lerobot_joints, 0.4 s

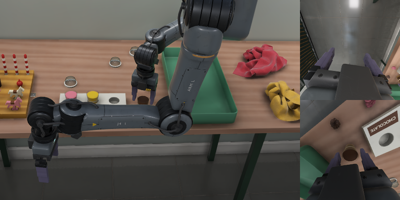R joints -22 24 -31 109 -34 -76 -9, 194 -141 56, 0 0 -100, 99 -17 0, 63. L joints 3 0 14 97 -4 -100 -10, 438 336 160, 0 0 -100, 0 -100 0, 94. Torso joints 691. Base. Camera 135 1137 1132, 2 -76 -64, -99 -8 7
{"right_j1.pos": -21.7, "right_j2.pos": 24.0, "right_j3.pos": -30.9, "right_j4.pos": 109.4, "right_j5.pos": -34.1, "right_j6.pos": -76.0, "right_j7.pos": -9.2, "right_grip.pos": 67, "left_j1.pos": 2.7, "left_j2.pos": 0.0, "left_j3.pos": 13.9, "left_j4.pos": 97.3, "left_j5.pos": -3.9, "left_j6.pos": -100.0, "left_j7.pos": -10.1, "left_grip.pos": 100, "t1.pos": 691.4, "forward.pos": 0.0, "left.pos": 0.0, "turn_left.pos": 0.0}

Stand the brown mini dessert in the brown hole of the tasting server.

{"right_j1.pos": -20.7, "right_j2.pos": 24.9, "right_j3.pos": -32.5, "right_j4.pos": 108.1, "right_j5.pos": -32.7, "right_j6.pos": -74.7, "right_j7.pos": -9.0, "right_grip.pos": 50, "left_j1.pos": 2.7, "left_j2.pos": 0.0, "left_j3.pos": 13.9, "left_j4.pos": 97.3, "left_j5.pos": -3.9, "left_j6.pos": -100.0, "left_j7.pos": -10.1, "left_grip.pos": 100, "t1.pos": 691.4, "forward.pos": 0.0, "left.pos": 0.1, "turn_left.pos": 0.0}
